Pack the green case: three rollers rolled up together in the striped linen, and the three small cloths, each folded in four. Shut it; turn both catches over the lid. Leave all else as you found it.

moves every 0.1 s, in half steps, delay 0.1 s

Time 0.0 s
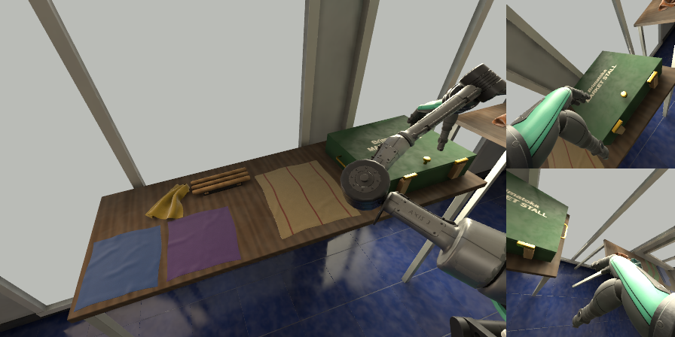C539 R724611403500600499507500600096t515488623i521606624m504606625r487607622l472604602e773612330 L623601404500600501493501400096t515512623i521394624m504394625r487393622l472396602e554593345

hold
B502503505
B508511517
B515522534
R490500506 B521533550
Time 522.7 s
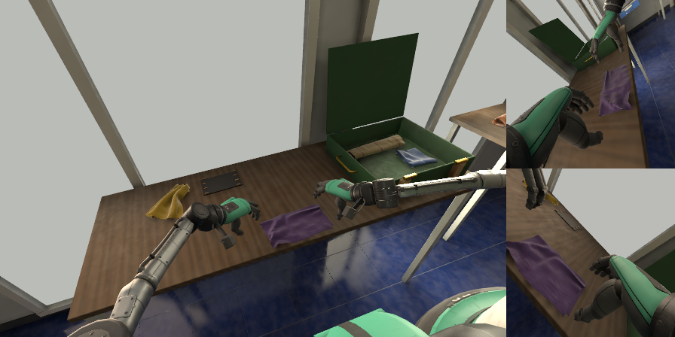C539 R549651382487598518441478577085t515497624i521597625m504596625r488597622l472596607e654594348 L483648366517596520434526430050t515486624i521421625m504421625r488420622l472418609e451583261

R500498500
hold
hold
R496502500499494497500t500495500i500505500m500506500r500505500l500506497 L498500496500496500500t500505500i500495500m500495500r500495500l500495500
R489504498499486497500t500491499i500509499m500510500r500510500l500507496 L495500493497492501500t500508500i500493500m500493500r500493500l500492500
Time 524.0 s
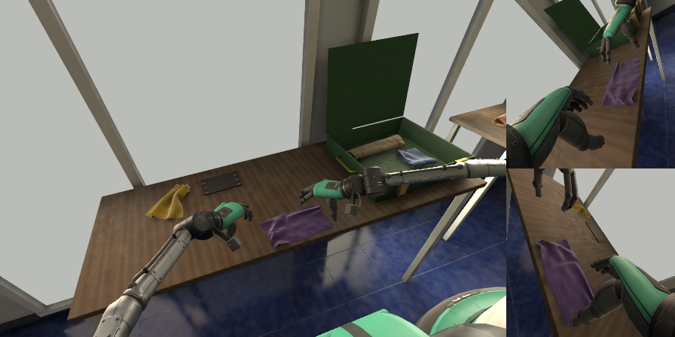C539 R540656380490599509414487550096t515488623i521606624m504606625r488607622l472604602e647589352 L478648361512597520453523415064t515493624i521414625m504414625r488413622l472410609e450579252

R474510497498468496500 L490498485497482501500
R472510496496468495500 L490500485496482502500
R474510497498470496500 L490498485496482502500
R475510495499470495500 L490498485497482501500e499488486
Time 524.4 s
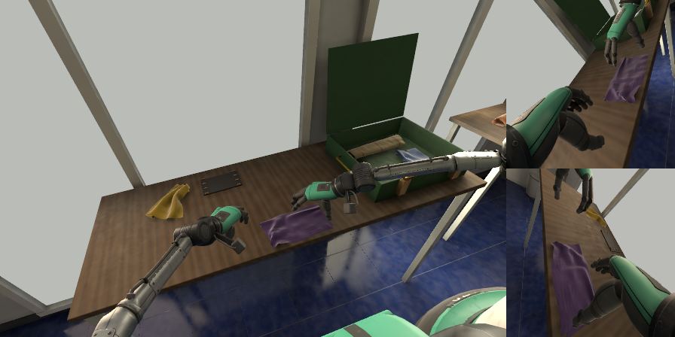C539 R534658379492600505405491530096t515488623i521606624m504606625r488607622l472604602e639585354 L476648358508598519464521409064t515493624i521414625m504414625r488413622l472410609e449578248

R475512495499470495500 L490500485497482501500
R472512496499468495500 L490500485499482502500
R472512496499468495500 L490500485497482501500
R475510495499468495500 L490498485497482501500
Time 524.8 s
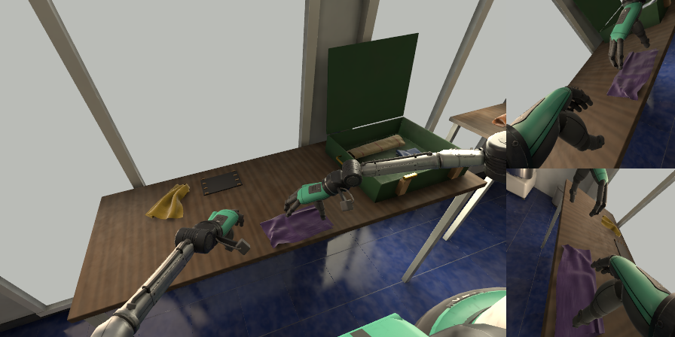C539 R529660379495600503401494509096t515488623i521606624m504606625r488607622l472604602e632588355 L474648355505598519475520405064t515493624i521414625m504414625r488413622l472410609e449576245

R478510494498472496500 L491498488497484501500
R480508495498476496500 L493500489497486501500
R486506497498482496500 L493500492499490502500
R489504498499486497500 L497498494499492502500
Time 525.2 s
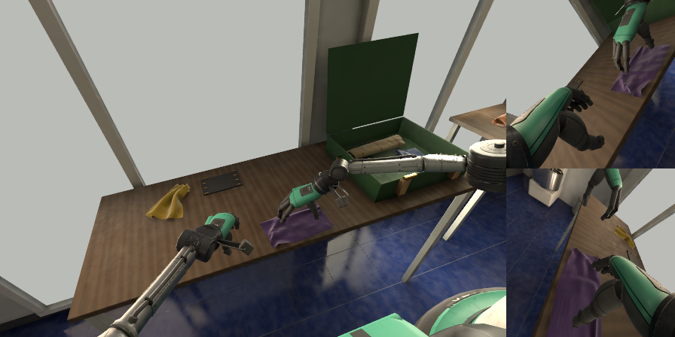C539 R525662378498600500401498490096t515488623i521606624m504606625r488607622l472604602e625592354 L472648352503598518486518403064t515493624i521414625m504414625r488413622l472410609e449577242

R494502499
hold
L500500500
hold
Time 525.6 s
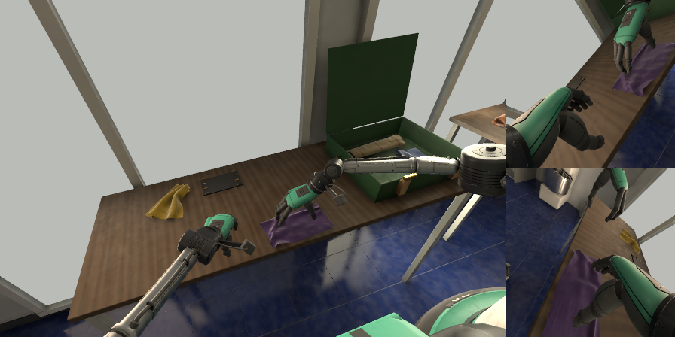C539 R524663377498600500401498486096t515488623i521606624m504606625r488607622l472604602e623593354 L471648352502598518488518402064t515493624i521414625m504414625r488413622l472410609e449577242

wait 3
R502502501e497494501
R502506501
R500510500
R499516497
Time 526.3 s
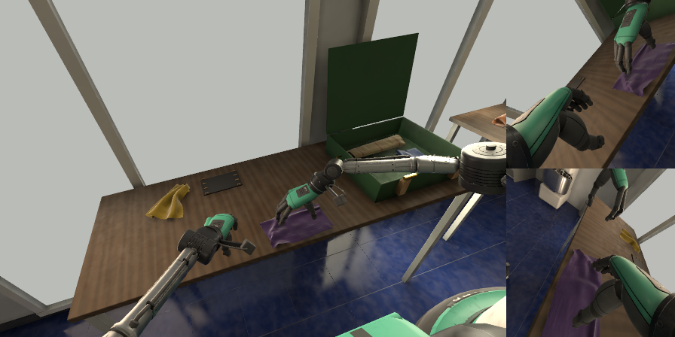C539 R524664378499600500401499486096t515488623i521606624m504606625r488607622l472604602e623592353 L471647352502598518488518402064t515493624i521414625m504414625r488413622l472410609e449576242

R500516500
R500516500
R500516500
R500516500
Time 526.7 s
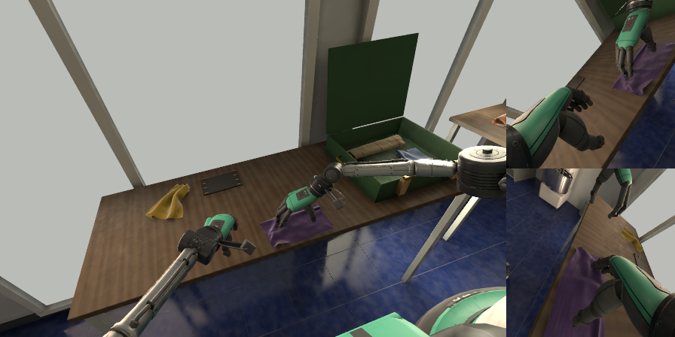C539 R524667377499600500401498486096t515488623i521606624m504606625r488607622l472604602e622594353 L471648352502598518488518402064t515493624i521414625m504414625r488413622l472410609e449576242

R500514500
R500510500
R500508500
R500506500
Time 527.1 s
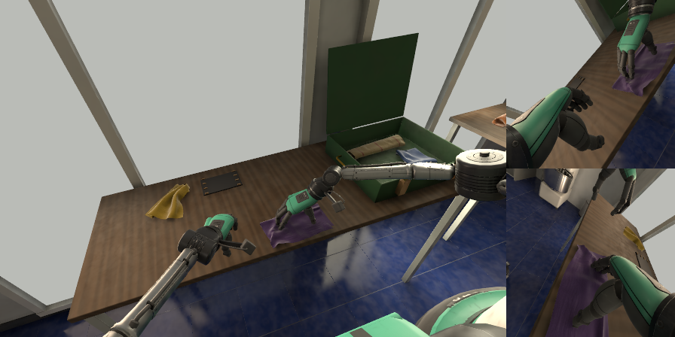C539 R524670378498600500401498486096t515488623i521606624m504606625r488607622l472604602e621595352 L471647352502598518488518402064t515493624i521414625m504414625r488413622l472410609e449576242

hold
hold
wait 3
R501500503500504500500
R500500507500510500500
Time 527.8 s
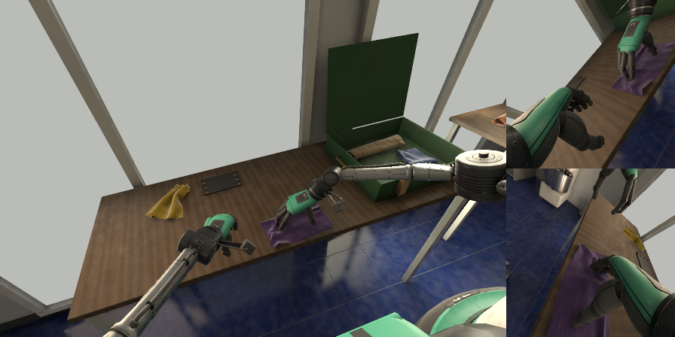C539 R524670378499600500401499486096t515488623i521606624m504606625r488607622l472604602e621596352 L471647352502598518488518402064t515493624i521414625m504414625r488413622l472410609e449576242

R500500512500516500500
R500500516500520500500t501500500
R499500518500524500500
R498500520500524500500
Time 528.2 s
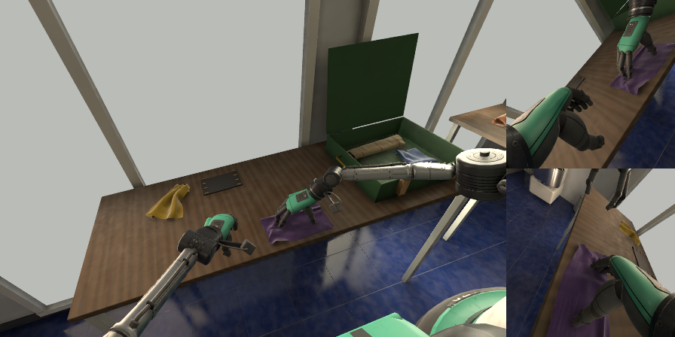C539 R524670379499600500400499495096t515488623i521606624m504606625r488607622l472604602e621595353 L471647352502598518488518402064t515493624i521414625m504414625r488413622l472410609e449576242

R499500518500524500500e499482506
R498500515500524500500e500480504
R499500513502524501500t499501500e500482504
R501500514502522501500e498484503
